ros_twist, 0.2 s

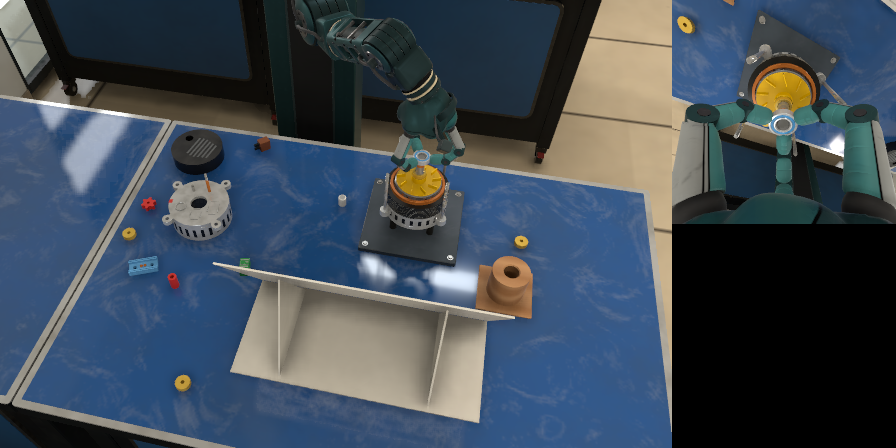R 408 340 176, 0 0 -100, -7 -100 0, 27, tips 0 -23 135, 18 11 136, -18 10 135. Base. Camera 1214 387 981, -61 -16 -78, -24 97 -1

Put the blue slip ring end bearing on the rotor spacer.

twist: {linear: {x: 0.001, y: 0.001, z: -0.073}, angular: {x: 0.00, y: 0.00, z: 0.00}}
gripper: {position: 0.012}
thumb: {thumb_x: 0.000, thumb_y: 0.000, thumb_z: 0.000}
index: {index_x: 0.000, index_y: 0.000, index_z: 0.000}
middle: {middle_x: 0.000, middle_y: 0.000, middle_z: 0.000}
cmd_vel: {linear: {x: 0.000, y: 0.000}, angular: {z: 0.00}}
